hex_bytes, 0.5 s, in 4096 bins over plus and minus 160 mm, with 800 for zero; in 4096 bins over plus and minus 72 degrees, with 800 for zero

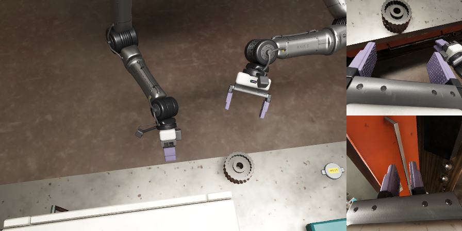R -35 1023 312, 10 56 -82, -7 83 56, 22. L 195 813 392, -24 58 -78, -96 0 29, 94. Camera 1827, -2 91 42, 100 2 0

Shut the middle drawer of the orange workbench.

8018654AF80080080144E800800800800800800000
